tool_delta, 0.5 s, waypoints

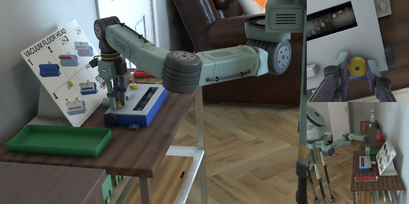R -171 628 1549, 0 100 0, -53 0 -85, 25. Base. Camera 696, -3 38 92, 100 8 0

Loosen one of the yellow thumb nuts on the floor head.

R500501500500500374475 B500500500
